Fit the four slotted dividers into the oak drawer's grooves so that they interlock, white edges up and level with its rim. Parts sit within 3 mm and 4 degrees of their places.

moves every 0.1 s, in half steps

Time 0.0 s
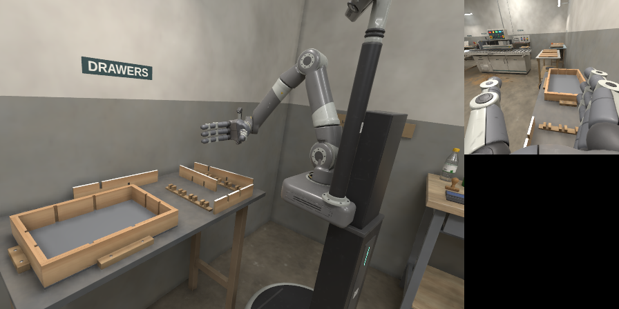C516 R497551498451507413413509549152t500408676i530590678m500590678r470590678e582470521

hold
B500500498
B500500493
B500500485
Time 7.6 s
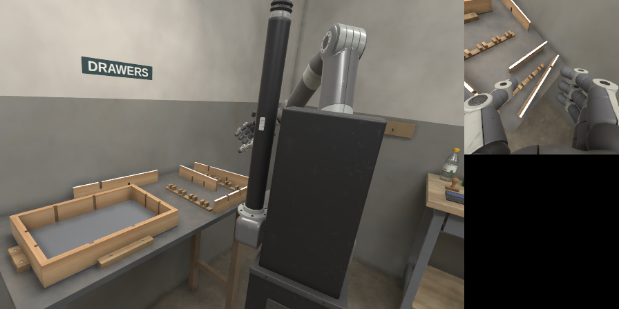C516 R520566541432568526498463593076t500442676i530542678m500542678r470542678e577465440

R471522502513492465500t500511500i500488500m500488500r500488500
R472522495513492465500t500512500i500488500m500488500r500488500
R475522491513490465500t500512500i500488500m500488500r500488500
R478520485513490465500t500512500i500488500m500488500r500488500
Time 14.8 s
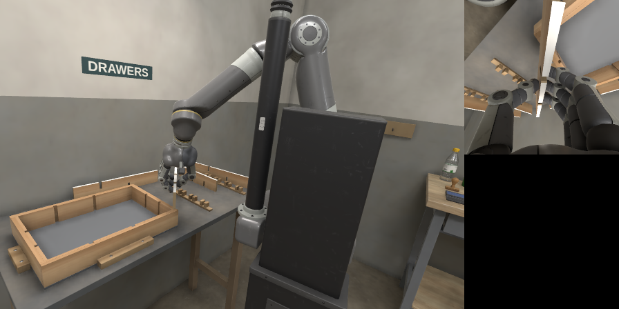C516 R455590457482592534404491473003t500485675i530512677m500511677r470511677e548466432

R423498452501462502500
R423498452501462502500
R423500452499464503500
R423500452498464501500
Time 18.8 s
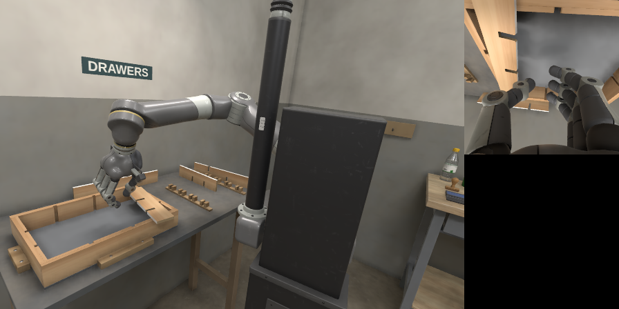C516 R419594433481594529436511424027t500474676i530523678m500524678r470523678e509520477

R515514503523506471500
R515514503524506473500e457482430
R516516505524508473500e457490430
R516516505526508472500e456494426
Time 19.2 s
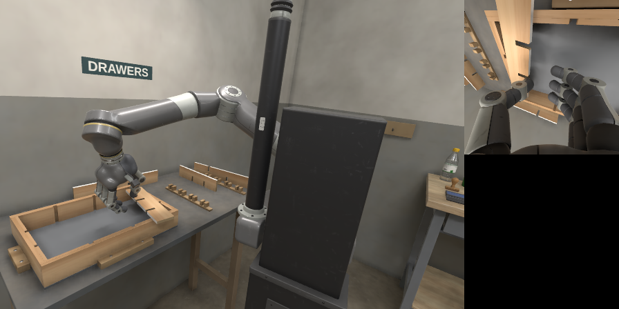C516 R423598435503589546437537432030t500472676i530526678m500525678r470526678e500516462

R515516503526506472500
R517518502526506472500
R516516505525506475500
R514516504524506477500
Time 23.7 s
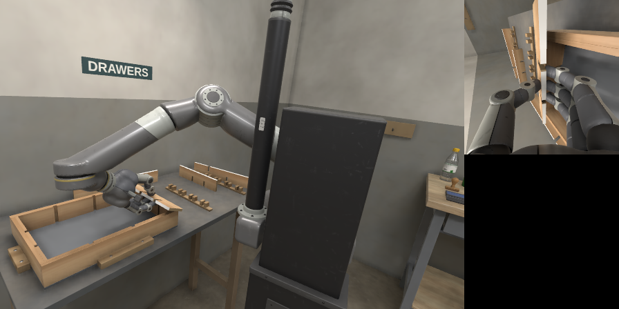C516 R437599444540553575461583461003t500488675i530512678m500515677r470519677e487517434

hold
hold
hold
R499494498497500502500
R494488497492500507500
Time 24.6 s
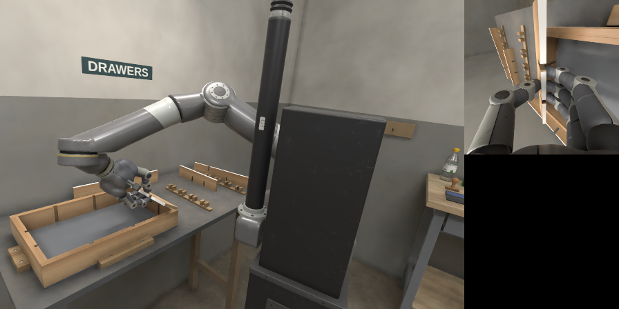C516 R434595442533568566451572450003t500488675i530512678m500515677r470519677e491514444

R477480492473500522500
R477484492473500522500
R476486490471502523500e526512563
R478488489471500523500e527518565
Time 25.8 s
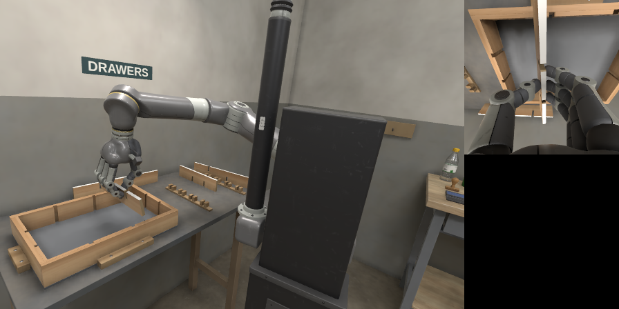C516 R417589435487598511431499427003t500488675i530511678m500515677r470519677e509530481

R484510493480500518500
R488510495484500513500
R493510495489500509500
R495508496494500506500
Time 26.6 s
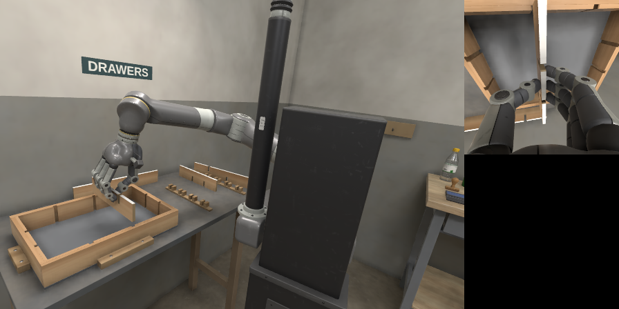C516 R414592433475597498432481429003t500488675i530511678m500515677r470519677e513540488

hold
R501508497500498500500
R499516498502498499500e495514498
R500514500
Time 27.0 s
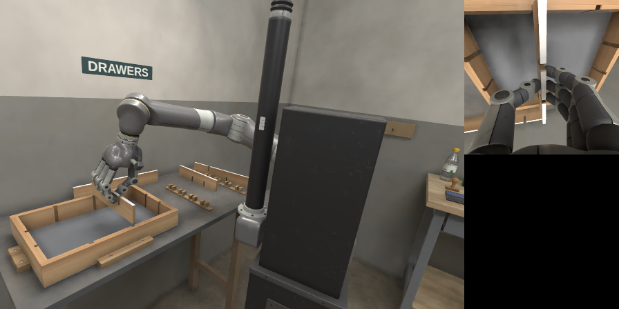C516 R414594433476597498433482428003t500488675i530511678m500515677r470519677e512541488

R500508500
R502506499
R502510499
R500518500
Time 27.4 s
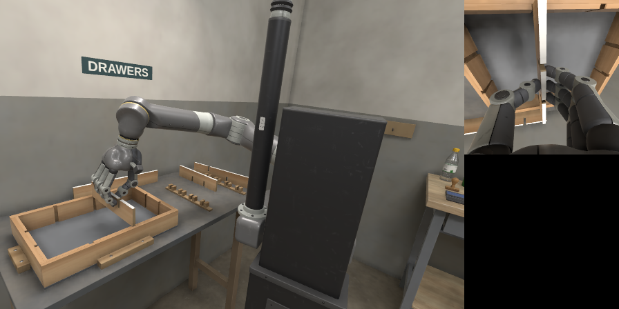C516 R414596433476597499433482428003t500488675i530511678m500515677r470519677e512543488

R500522500
R500526500m500489496r500492498
R500528500
R502528499e500526504
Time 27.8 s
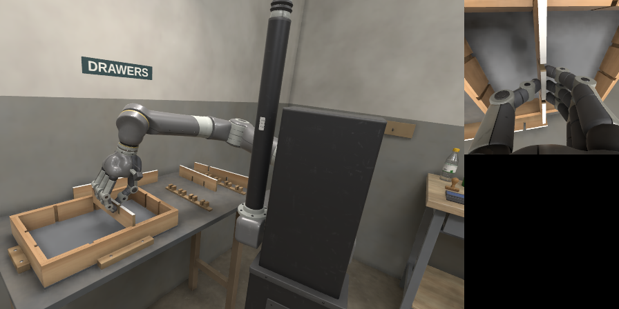C516 R414602433476597499432482428003t500488675i530511678m500515677r470518678e512545489

R502528499e499522503
R500528500e502516503
R500524500e502516503
R502520499
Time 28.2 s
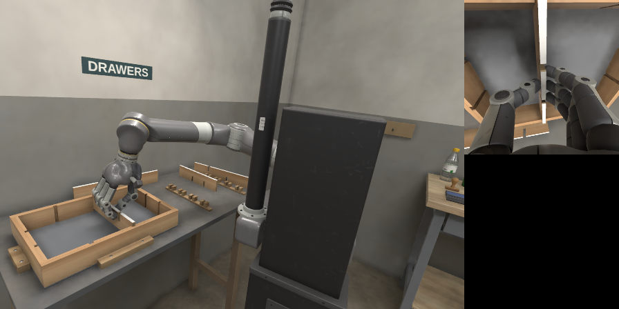C516 R414608433476597498433482428003t500488675i530511678m500515677r470518678e512550489

R502516499
R500508500
R501502502
hold
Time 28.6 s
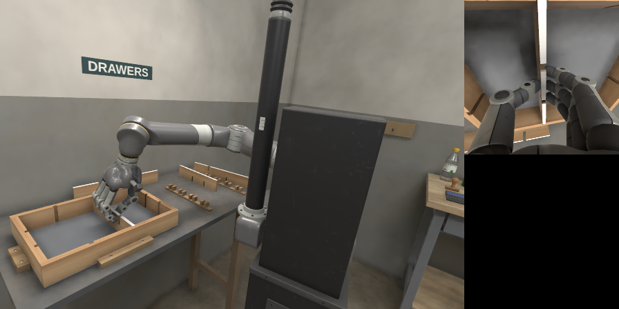C516 R414610433476597499433482428003t500488675i530511678m500515677r470518678e512551490

hold
R500502500t500513494i500491497m500492497r500494498
Rt500504498i500497499m500497499r500498499
Rt500499500i500501500m500501500r500501500
Rt500498500i500502500m500502500r500502500
Rt500497500i500503500m500503500r500503500
Rt500496500i500504500m500504500r500504500
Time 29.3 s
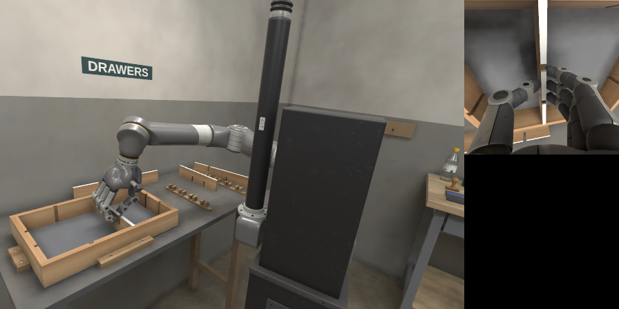C516 R414611433476597498433482428009t500485675i530514678m500518678r470521678e512551490

Rt500492500i500507500m500505500r500505500
Rm500503500r500502500
Ri500504500m500501500r500498500
Rr500496500
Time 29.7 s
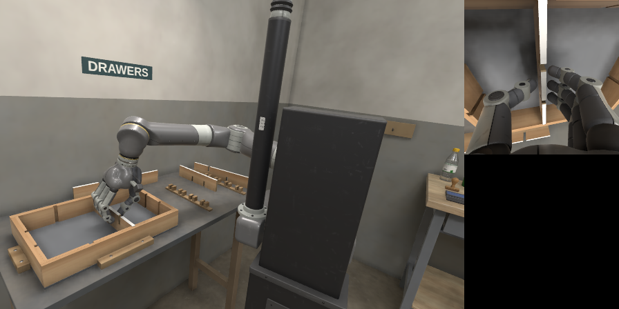C516 R414611433476597498433482428019t500478675i530520678m500521678r470523678e512551490

hold
hold
R502484499
R502464499
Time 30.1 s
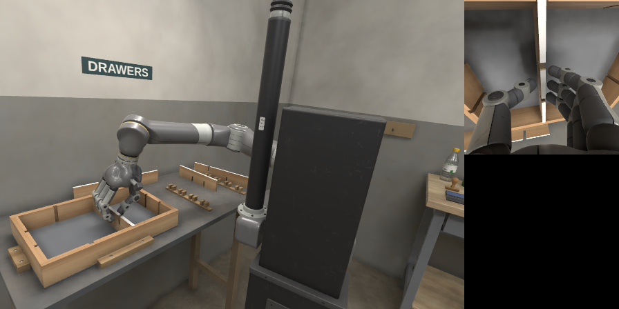C516 R414608433476597499433482428020t500478675i530520678m500521678r470520678e512550490

R504440503e503466498
R507424512503500501500e509456500
R521432538506498503500e532456516
R541454564511496503500e554462532
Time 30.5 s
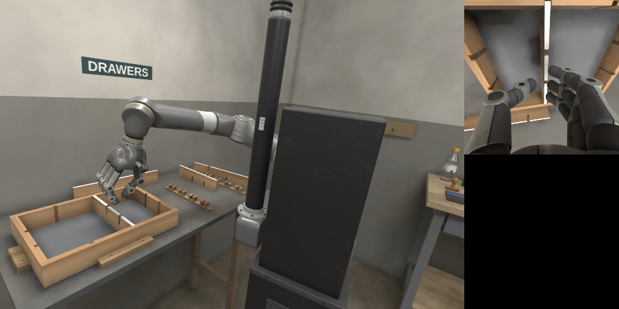C516 R417594439474597502434484427020t500478675i530521678m500521678r470520678e515542491

R550476585514496504500e568474540
R552494590514496504500e574484541
R552500590514496504500e577490539
R554500589514496504500e580492536
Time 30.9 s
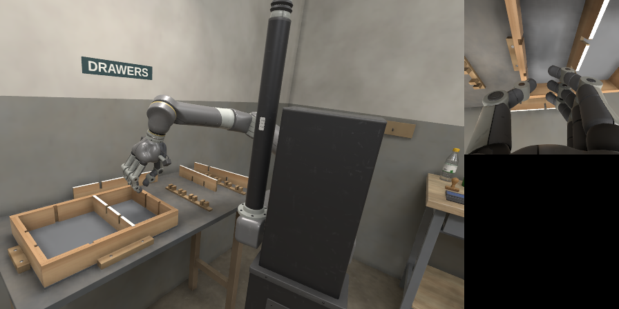C516 R429592459470595511437489423020t500478675i530521678m500521678r470520678e532538500

R554500589513498502500e583496534
R553500592511498503500e583498529
R553500592511496503500e585498526
R552500590510496501500e585500521
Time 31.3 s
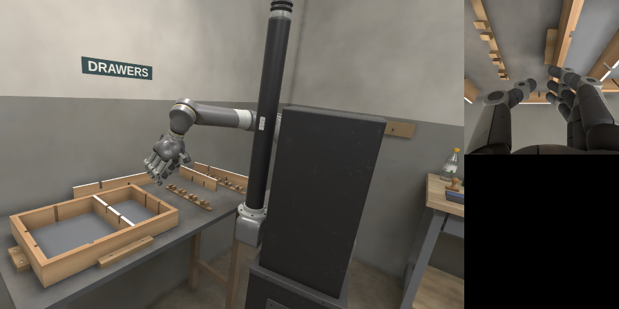C516 R441592479467593518439494421020t500478675i530521678m500521678r470520678e551537506

R552500590508496502500e584500515
R552500590508496502500e585506512
R552500590506496503500e583510509
R552500590505496502500e579514506
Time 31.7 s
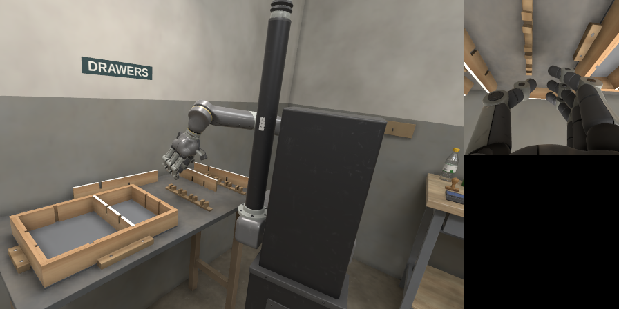C516 R452592499465591521442496419020t500478675i530521678m500521678r470520678e570539509

R553500592505496502500e579512502
R553500592504496503500e577512498
R553500592504496503500e571512495
R553500592503494501500e565516493
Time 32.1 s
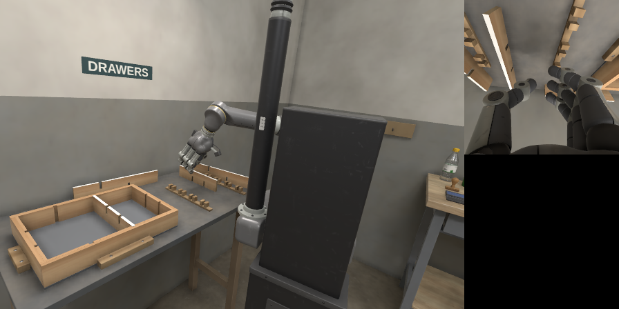C516 R464592519462590522445498416020t500478675i530521678m500521678r470520678e586542509

R553500592501494502500e560518492
R553500592501494502500e552516491
R553500592501496502500e543516492
R551500591499496503500e541514491
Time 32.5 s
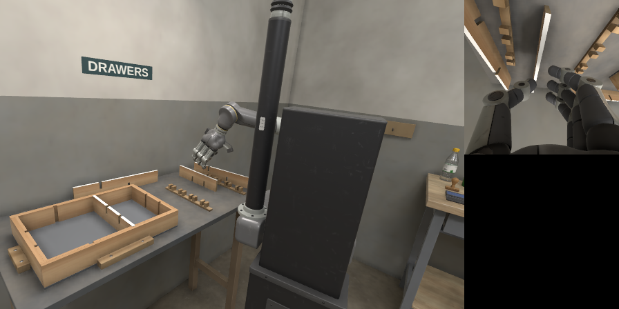C516 R476592540460589520449497414020t500478675i530521678m500521678r470520678e598546507

R553500592497494502500e528512493
R553500592497494502500e522510495
R550500589497494502500e516508496
R547504579497494502500e504506500
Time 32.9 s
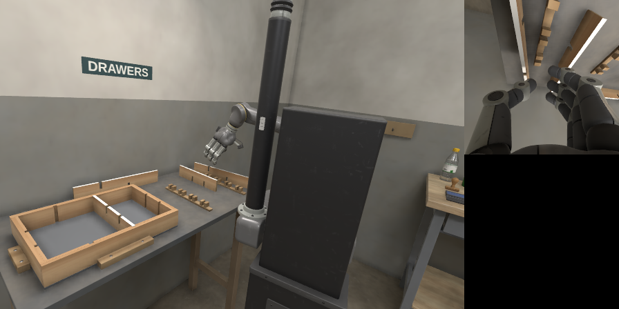C516 R488592559458589515454493412020t500478675i530521678m500521678r470520678e604549506

R536518560497496499500e504516500
R523530542
R512530521500500500500
R504522507
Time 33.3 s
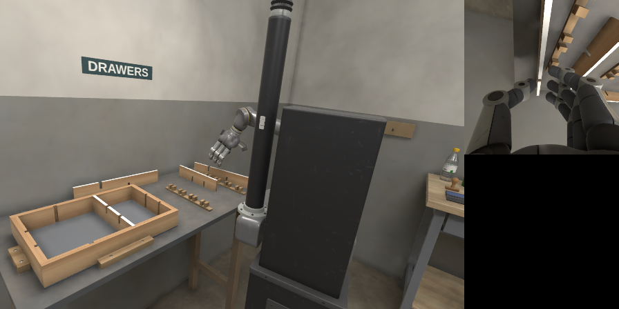C516 R492598567457589513455491411020t500478675i530521678m500521678r470520678e604552506

R501512502
hold
hold
hold
R502510499
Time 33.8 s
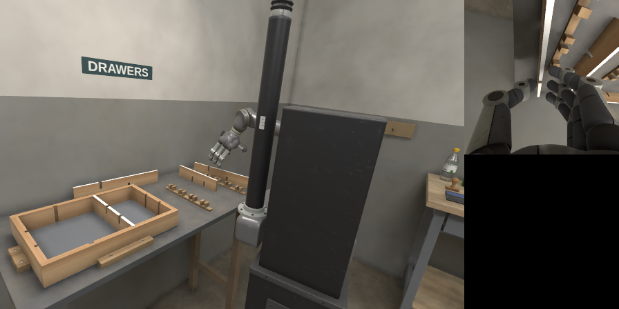C516 R492599567457589514455492411020t500478675i530521678m500521678r470520678e604553506

R502524499
R502538499
R499548498e503532501
R499550498e503532501
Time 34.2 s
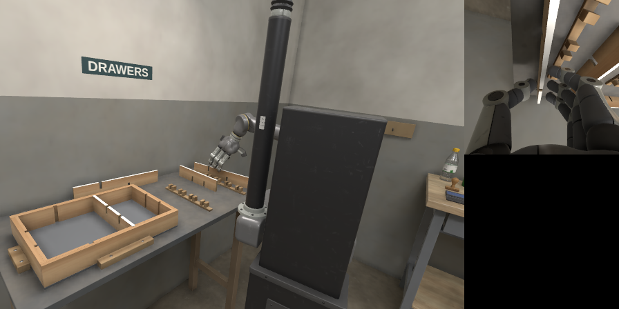C516 R492607567457589514455492411020t500478675i530521678m500521678r470520678e605557506

R500544500e503528498
R503530501
R502518499
R500510500
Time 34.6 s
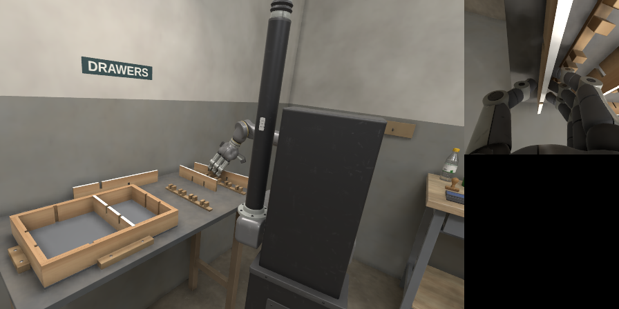C516 R492614567457589514455492411020t500478675i530521678m500521678r470520678e605561506

hold
hold
Rt500503500i500496500m500497500r500497500
Ri500495500m500496500r500496500
Ri500495500r500496500
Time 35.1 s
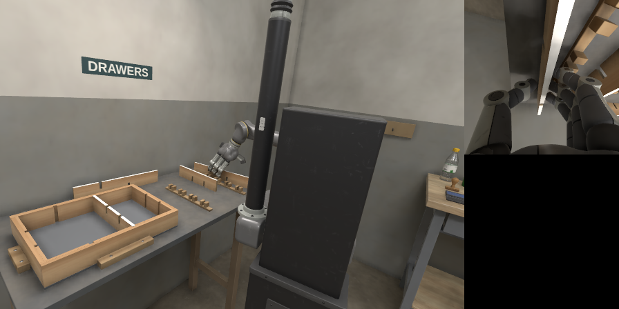C516 R492615567457589514455492411016t500479675i530518678m500519678r470518678e605562506

Rt500503501i500495500m500496501r500496501
Rt500503501i500495500m500496501r500496501
Rt500504501i500495500m500496500r500495500
Rt500505500i500495500m500494500r500494500
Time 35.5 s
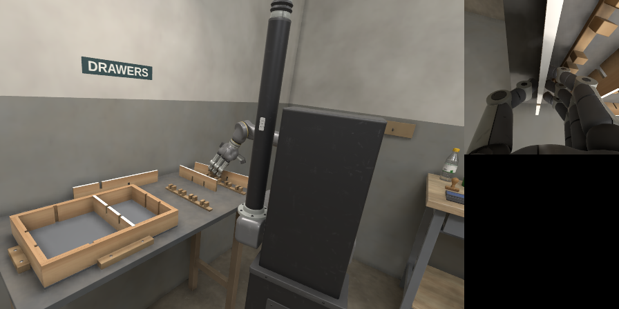C516 R492615567457589514455492411009t500482676i530514679m500515678r470514679e605562506

Rt500500499i500500499m500494500r500494500
Rt500499500r500499500
Rt500506498i500496499m500498499r500498499
Rt500516494i500491497m500496497r500495497
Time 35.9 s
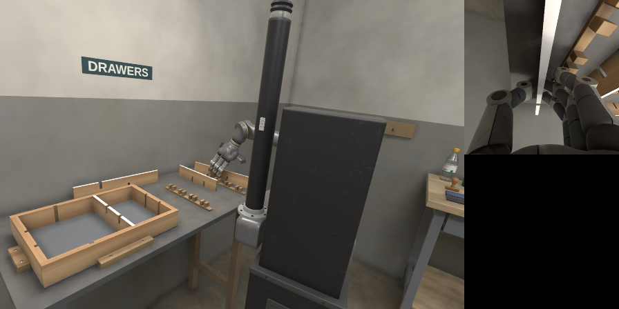C516 R492615567457589514455492411006t500482676i530513678m500511679r470511679e605562506

Rt500522490i500488496m500492495r500490495
Rt500522490i500488496m500490495r500488495
Ri500488495
Rr500488495
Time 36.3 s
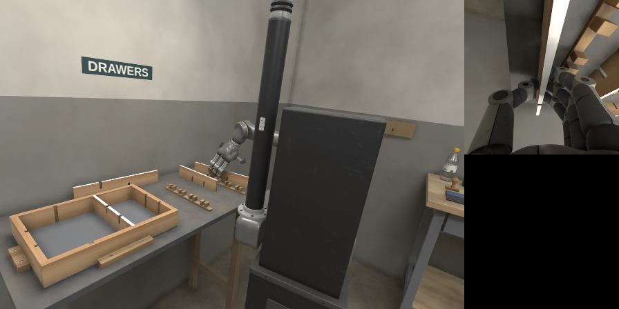C516 R492615567457589513455492411003t500485676i530511678m500511678r470511678e605562506

Rt500520491
hold
R502496499
R502482499
R500464500
R500436500e497468502
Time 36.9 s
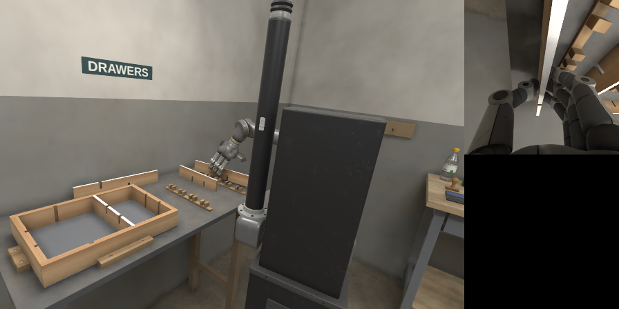C516 R492611567457589514455492411003t500485676i530511678m500511678r470511678e605559506

R500414496e496454500
R489410476502494499500e491446500
R476420454502488499500e488452500
R464448428501482497500e491472500
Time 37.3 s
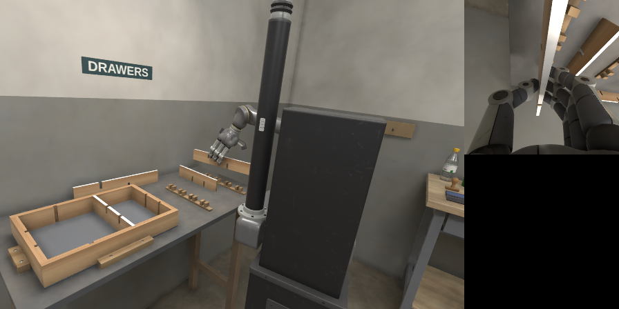C516 R490593562457589513459493409003t500485676i530511678m500511678r470511678e604549505

R456480410499476498500e492494502
R452496406500474500500e489502504
R449500405500474500500e482500505
R449500405500474500500e474500507
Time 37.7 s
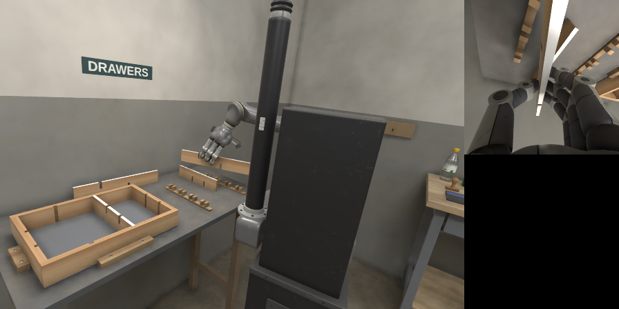C516 R479590542456590505476494403003t500485676i530511678m500511678r470511678e601548506

R447500406498474501500e466502510
R446500407498474501500e462500510
R446500407500474500500e457500510
R446500407499474498500e453500510
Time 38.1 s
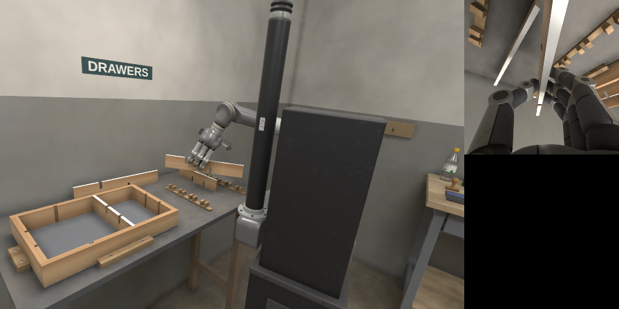C516 R467591521456590496496494400003t500485676i530511678m500511678r470511678e594548508

R444498408497474499500e446500510
R442498409498474501500e440498508
R442498409500474500500e435498507
R441498411500476500500e431496504
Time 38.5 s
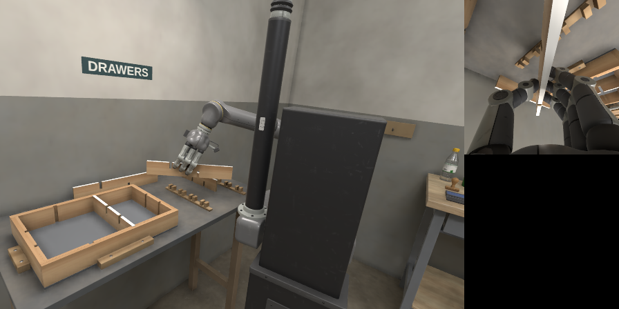C516 R454590500458590487515493401003t500485676i530511678m500511678r470511678e580548510

R440500412500476500500e428498502
R440500412500474500500e424500499
R439498411498474501500e419498495
R437498412498474501500i500487494e415500490
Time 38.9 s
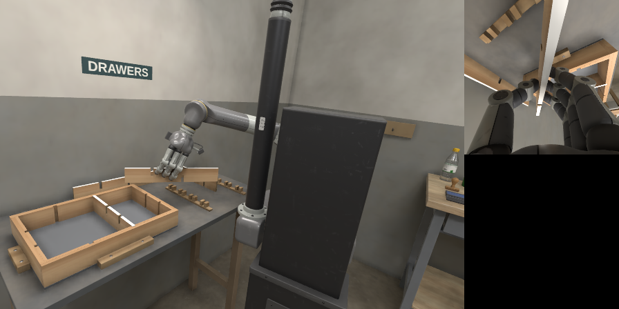C516 R441591481461590479534493406003t500485676i530511678m500511678r470511678e563547510

R436498414500474500500e412498485
R433500414500474500500e409498480
R432498414501474502500e410496475
R432498414501474502500e409496468
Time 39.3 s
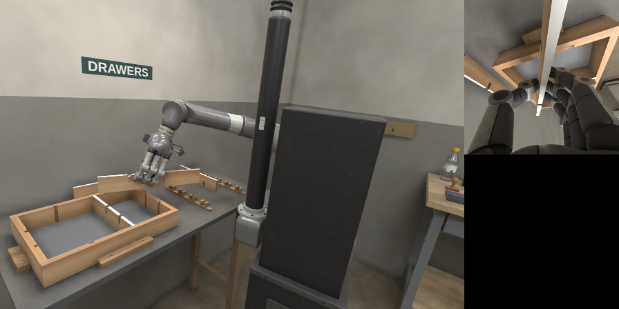C516 R426591461466590472552493415003t500485676i530511678m500511678r470511678e543546506

R433498416500476500500e411498463
R431500417498476501500
R429500418498474501500
R430498420501474502500e411494442
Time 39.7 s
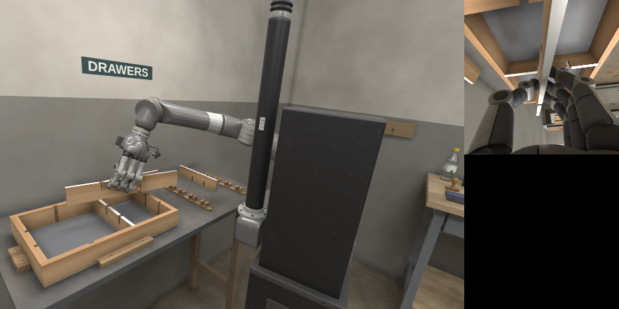C516 R410591443473590465568492427003t500485676i530511678m500511678r470511678e522545496

R432498423501478502500e415498438
R442500434500482500500e427498440
R454502450501484502500e448500451
R468510467501488502500
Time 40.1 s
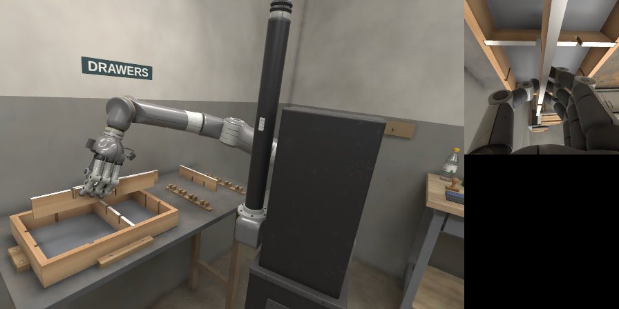C516 R397591428479590462579493439003t500485676i530511678m500511678r470511678e505544483

R482518480
R492520490498498501500
R498518497
R500510500
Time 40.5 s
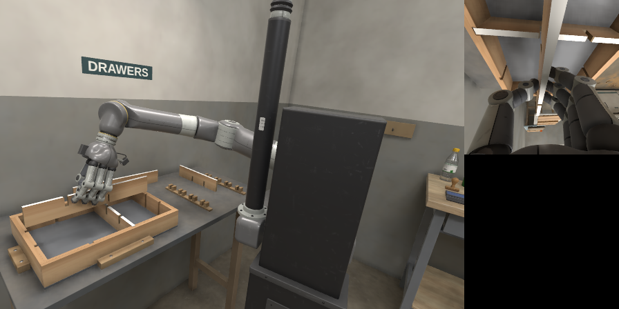C516 R394596426480590461580492441003t500485676i530511678m500511678r470511678e502546480

R500504500
hold
hold
hold
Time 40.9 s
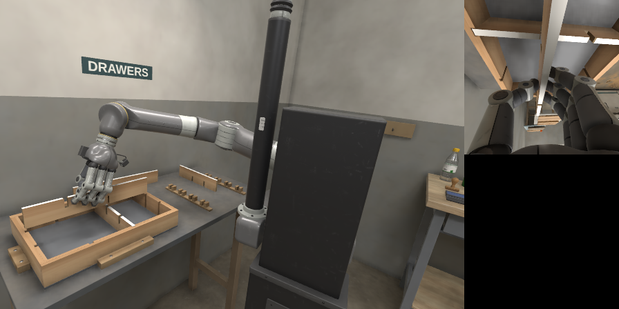C516 R394596426480590461580493441003t500485676i530511678m500511678r470511678e502547480

R502502499503500501500
R502508499
R500508500
R501506502500502500500
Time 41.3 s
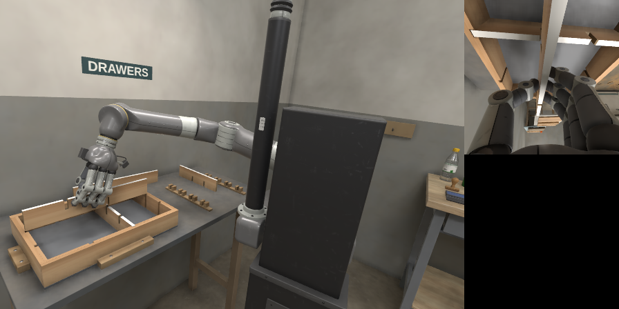C516 R394598426479590462580493441003t500485676i530511678m500511678r470511678e503547481

R501508502
R500510500
R500516500t500519492i500486494
R502522499
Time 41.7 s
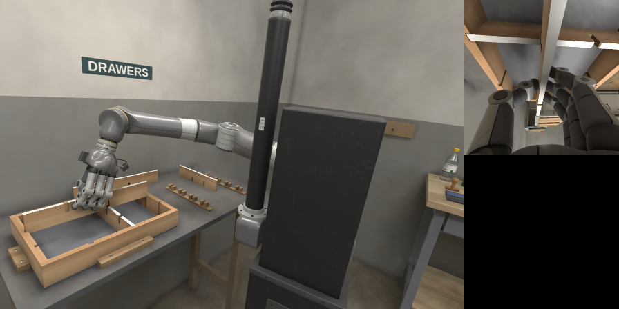C516 R394601426479590462580493440003t500485676i530511678m500511678r470511678e503548481

R502526499e499522503
R500528500
R500528500
R501528502
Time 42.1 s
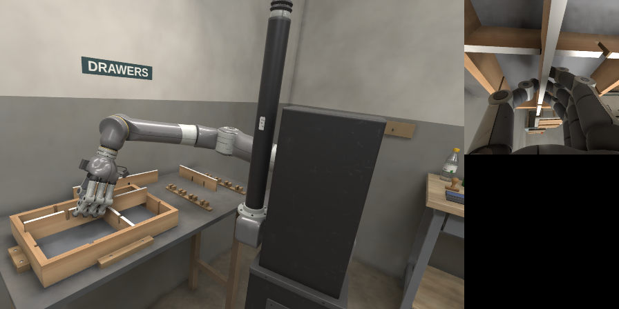C516 R394607426479590462580493440003t500485676i530511678m500511678r470511678e503553482

R502526499
R502526499
R500520500
R501514502
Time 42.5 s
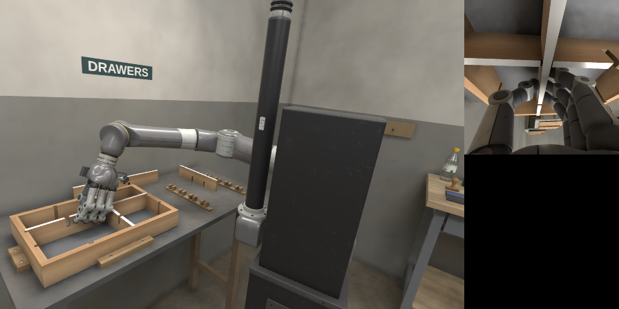C516 R394613426479590462580493440003t500485676i530511678m500511678r470511678e503555482

R501508502
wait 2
R500502500
R500506500t500514494i500489495m500493497r500491496
Rt500505498i500496499m500498499r500497499
Rt500499500i500501500m500501500r500501500
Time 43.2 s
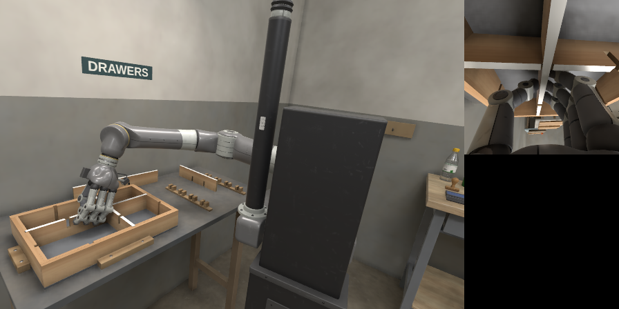C516 R394614426479590462580494440004t500484676i530512678m500512678r470511678e503556482

Rt500498500i500502500m500502500r500502500
Rt500497500i500503500m500503500r500503500
Rt500496500i500504500m500504500r500504500
Rt500493500i500507500m500507500r500508500
